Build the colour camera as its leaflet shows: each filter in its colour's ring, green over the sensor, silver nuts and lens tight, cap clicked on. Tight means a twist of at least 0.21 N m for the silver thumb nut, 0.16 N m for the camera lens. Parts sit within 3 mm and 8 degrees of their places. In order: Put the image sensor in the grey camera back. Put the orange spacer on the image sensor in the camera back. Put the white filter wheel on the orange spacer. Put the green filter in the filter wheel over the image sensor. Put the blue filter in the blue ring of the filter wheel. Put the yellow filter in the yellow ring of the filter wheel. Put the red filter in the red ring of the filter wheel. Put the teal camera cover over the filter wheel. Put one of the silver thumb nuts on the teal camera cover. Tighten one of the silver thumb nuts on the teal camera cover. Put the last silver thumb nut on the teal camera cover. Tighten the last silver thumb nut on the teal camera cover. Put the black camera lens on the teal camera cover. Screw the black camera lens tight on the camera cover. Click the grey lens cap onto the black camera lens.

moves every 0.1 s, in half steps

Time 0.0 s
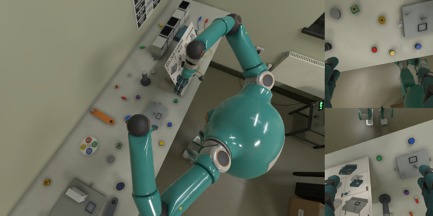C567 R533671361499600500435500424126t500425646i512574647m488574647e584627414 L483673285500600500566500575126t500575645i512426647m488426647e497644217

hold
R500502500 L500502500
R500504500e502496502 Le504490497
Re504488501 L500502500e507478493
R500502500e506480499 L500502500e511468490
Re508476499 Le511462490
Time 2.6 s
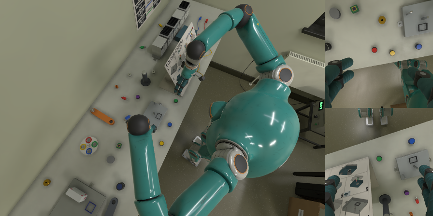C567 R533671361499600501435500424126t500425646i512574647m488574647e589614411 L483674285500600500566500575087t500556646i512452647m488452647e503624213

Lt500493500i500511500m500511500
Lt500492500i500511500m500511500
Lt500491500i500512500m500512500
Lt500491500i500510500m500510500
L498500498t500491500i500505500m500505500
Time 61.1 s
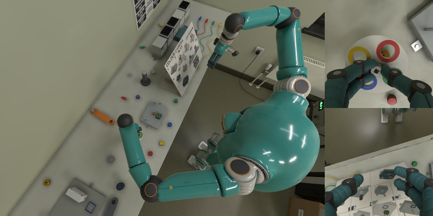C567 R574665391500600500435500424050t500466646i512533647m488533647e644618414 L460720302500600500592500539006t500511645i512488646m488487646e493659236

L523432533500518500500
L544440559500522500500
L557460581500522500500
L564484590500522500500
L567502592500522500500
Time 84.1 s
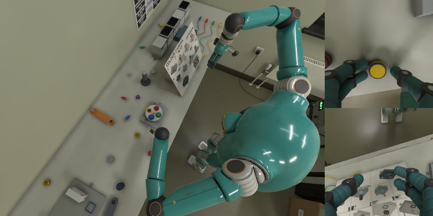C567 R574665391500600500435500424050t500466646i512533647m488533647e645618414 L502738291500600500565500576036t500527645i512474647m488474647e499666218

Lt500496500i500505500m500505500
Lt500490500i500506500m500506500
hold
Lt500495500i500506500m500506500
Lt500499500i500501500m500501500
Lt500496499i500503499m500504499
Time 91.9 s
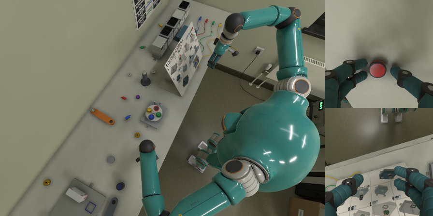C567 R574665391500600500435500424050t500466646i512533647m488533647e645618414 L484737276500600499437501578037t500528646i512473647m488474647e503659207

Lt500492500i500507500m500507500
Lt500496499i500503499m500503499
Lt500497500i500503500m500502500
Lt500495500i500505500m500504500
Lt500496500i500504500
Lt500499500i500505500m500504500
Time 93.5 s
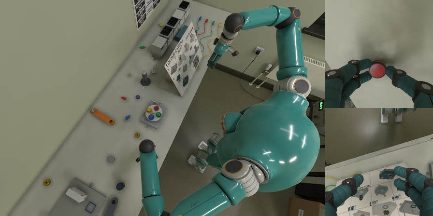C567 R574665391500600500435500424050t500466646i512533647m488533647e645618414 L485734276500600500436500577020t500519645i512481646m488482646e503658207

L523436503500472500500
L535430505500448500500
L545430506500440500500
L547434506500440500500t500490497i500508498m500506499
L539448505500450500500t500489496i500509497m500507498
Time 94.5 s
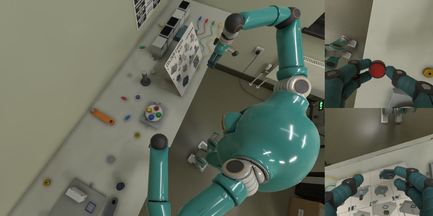C567 R574665391500600500435500424050t500466646i512533647m488533647e645618414 L499712278500600500404500528020t500518645i512480647m488481646e505646204

Lm500505499
B503497500
B508492500
B514487500
B519481500
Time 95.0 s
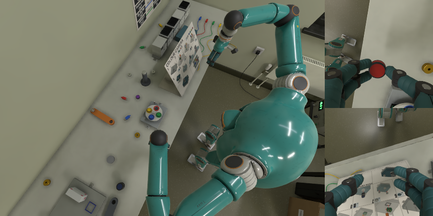C567 R574664397500600500435500424050t500466646i512533647m488533647e644618418 L498712283500600500404500528020t500518645i512480647m488481646e505646208

B524476500
B528473501
B531470501
B533467500
B535465500
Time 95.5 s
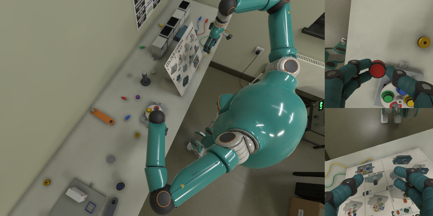C567 R572664420500600500435500424050t500466646i512533647m488533647e642618440 L496712307500600500404500528020t500518645i512480647m488481646e503646230

B536465501
B536465501
B535466500
B533468500
B530471500
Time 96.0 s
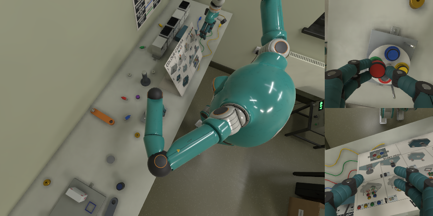C567 R569665447500600500435500424050t500466646i512533647m488533647e639618468 L493712334500600500404500527020t500518645i512480647m488481646e500646257

B526474500
B522478501
B518483501
B512488500
B506493500
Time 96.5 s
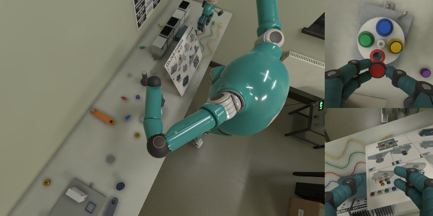C567 R567665462500600500435500424050t500466646i512533647m488533647e637618484 L492712348500600500404500527020t500518645i512480647m488481646e499646273

hold
hold
hold
hold
hold
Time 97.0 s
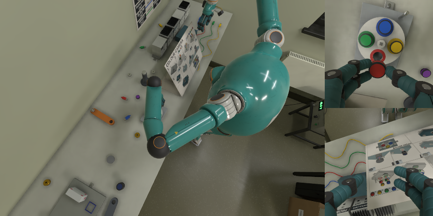C567 R567665461500600500435500424050t500466646i512533647m488533647e637618484 L492712347500600500404500527020t500518645i512480647m488481646e499646274

hold
hold
L503520506
L506538513500502500500
L503528512
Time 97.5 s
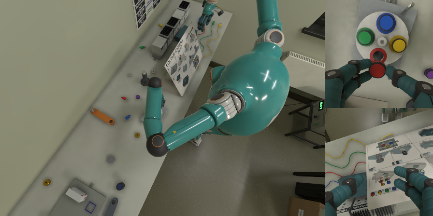C567 R567665461500600500435500424050t500466646i512533647m488533647e637618484 L493717349500600500404500528020t500518645i512480647m488481646e498649275

L501508504
hold
hold
L497512492500500498500
L495524489499500494500
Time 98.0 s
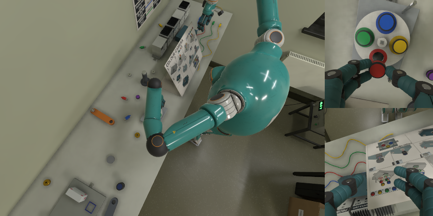C567 R567665461500600500436500424050t500466646i512533647m488533647e637618484 L492719348501600500404501528020t500518645i512480647m488481646e498650275

L497530488
L499528492499500496500
L499522496
L498516500
L500510500
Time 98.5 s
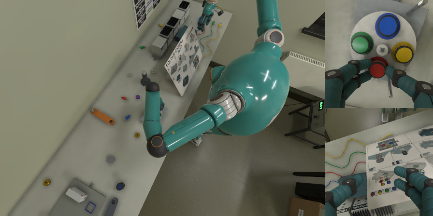C567 R567665461500600500435500424050t500466646i512533647m488533647e637618484 L492725347504600499404504528020t500518645i512480647m488481646e498653275

L500508500
L500506500
L500506500
hold
Lt500493498i500508498m500506498
Lt500492498i500509498m500507498
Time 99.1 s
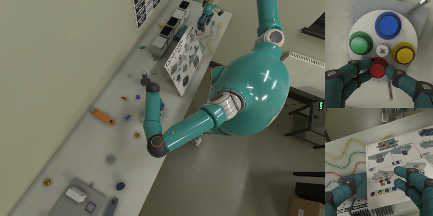C567 R567665461500600500435500424050t500466646i512533647m488533647e637618484 L492726347503600499404503528020t500518645i512480647m488481646e498654275

Lt500491497i500510497m500508497
Lt500493498i500508498m500506498
L500502500t500497499i500502499m500502499
L500500500t500501500i500499500m500499500
Lt500502500i500497500m500497500
Lt500504500i500497500m500497500
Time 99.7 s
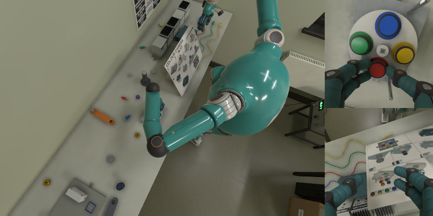C567 R567665461500600500436500424050t500466646i512533647m488533647e637618484 L492726347504600499404504528023t500520645i512479647m488480646e498654275

Li500497500m500497500
Lt500503500
R503500506 L500498500t500502500i500499500
R510502533500498500500 L500490500
R520504564 L502478500
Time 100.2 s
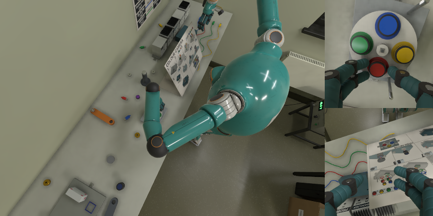C567 R568665464500600500436500423050t500466646i512533647m488533647e639619485 L492725347504600499404504528029t500523645i512476647m488477646e498653275

R526504595500496500500 L504460501500500502500t500501500
R523506616500494500500 L509444505
R506506626500494500500 L519428510500500502500
R486510627502494500500e482512504 L526418515501500504500t500504500i500497500m500497500
R462520618502494500500e450512504 L530412516
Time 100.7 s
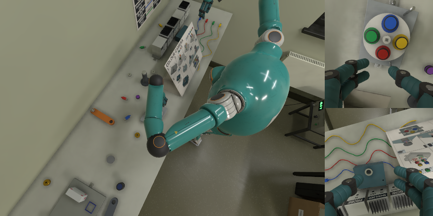C567 R571666495500600499440499420050t500466646i512533647m488533647e644623486 L496708349501600500404501528031t500525645i512476647m488476646e499646275

R447536604502494500500e430520503 L532414514500500502500m500497500
R451572579502494500500e440532504 L526430511
R467604555502494502500 L517450510
R482624531502494500500 L511476505
R492628515502494500500
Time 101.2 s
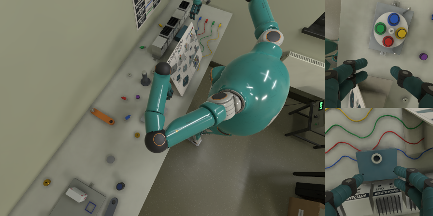C567 R562688515501600499444500417050t500466646i512533647m488533647e630633488 L502692352500600500404499528037t500528645i512473647m488474647e497641278

R497630506502494502500 L500500500
R499626504502494502500e499550506
R501602504e494538503
R500572502500498502500
R500536500
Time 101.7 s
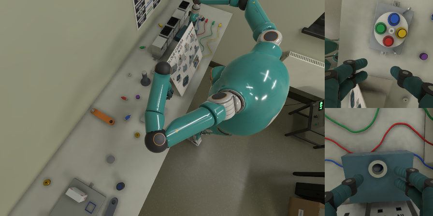C567 R561717517500600500448500415050t500466646i512533647m488533647e629646489 L502692352500600500404500528037t500528645i512473647m488474647e497641278

hold
R498500500
hold
R500500500
R502502502
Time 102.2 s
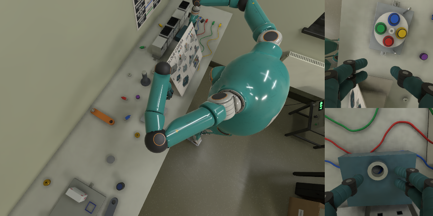C567 R561719517500600500448500415050t500466646i512533647m488533647e629647489 L502692352500600500404500528037t500528645i512473647m488474647e497641278

R507508505
R504518503
R502526502
R500526500
R500520498
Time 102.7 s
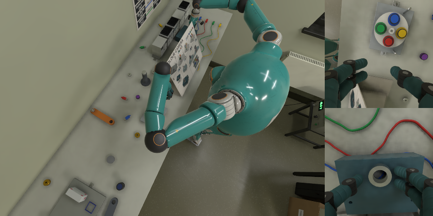C567 R562725518500600500448500415050t500466646i512533647m488533647e629650489 L502692352500600500404500528037t500528645i512473647m488474647e497642278

R500510498
R500504500
hold
Rt500509500i500491500m500491500
Rt500512500i500488500m500488500
Rt500506500i500496500m500496500
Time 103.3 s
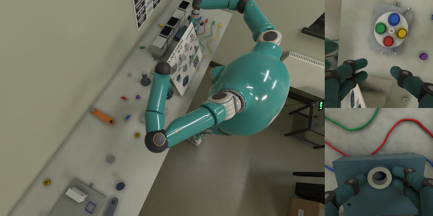C567 R562726517500600500448500415037t500473646i512526647m488526647e629650489 L502692352500600500404500528037t500528645i512473647m488474647e497641278

Rt500509497i500493498m500493498
Rt500519493i500485495m500485495
Rt500529486i500476491m500476491
Rt500529486i500476491m500476491
Rt500530486i500475491m500476491
Rt500524490i500479493m500480493
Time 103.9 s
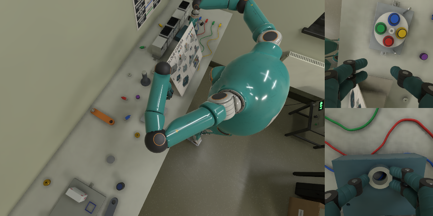C567 R562726517500600500448500415030t500476644i512524646m488524646e629650489 L502692352500600500404500528037t500528645i512473647m488474647e497641278

Rt500520493i500481495m500483495
hold
R500486500i500481494
R502464500
R503440496
R511422489t500523491m500482494
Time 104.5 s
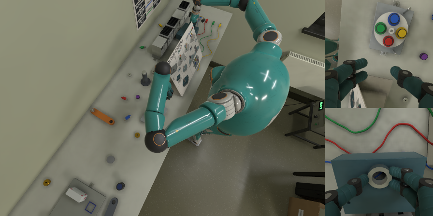C567 R562716517500600500448500415031t500476645i512524646m488523646e631647489 L502692352500600500404500528037t500528645i512473647m488474647e497641278

R513414488t500526489i500479493m500480493e520452499
R509410493t500529487i500476491m500478491
R504410498t500530486i500475490m500477491
R502412498500500498500
R500410500
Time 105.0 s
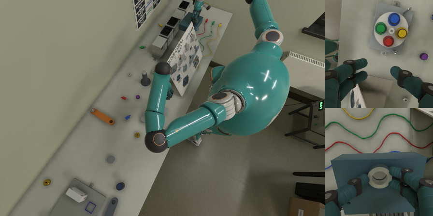C567 R564691515500600500448500415030t500476645i512524646m488523646e634636489 L502692352500600500404500528037t500528645i512473647m488474647e497641278

R500408500
R498402500e489460491
R498392500e484454488
R498384496e478454485
R493380489500498500500e471452479
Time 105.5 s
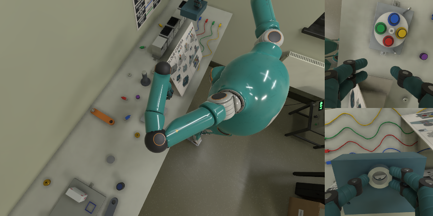C567 R564662514500600500448500415030t500476645i512524646m488523646e631624486 L502692352500600500404500528037t500528645i512473647m488474647e497642278

R481404460e471460481
R466444420500498498500e480470484
R454474393500496500500
R453488385
R453498383500498500500
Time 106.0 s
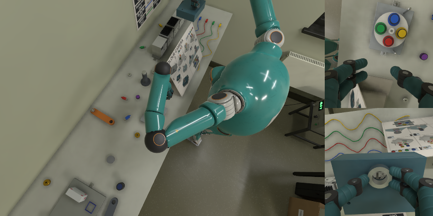C567 R554651489500600500450500413030t500476645i512524646m488523646e625617482 L502692352500600500404500528037t500528645i512473647m488474647e497642278

R451500383e460486483
R451498383498498500500e455486479
R451498383498498500500e451488476
R459500398500498500500e450488474
R468500421500498500500e461490477
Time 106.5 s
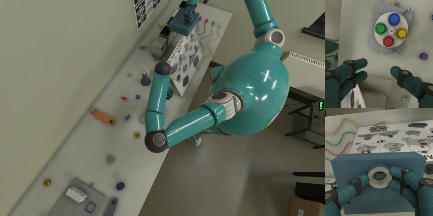C567 R541650459501600501452501412030t500476645i512524646m488523646e612614476 L502692352500600500404500528037t500528645i512473647m488474647e497642278

R480498452
R492502481
hold
hold
hold
B500501500
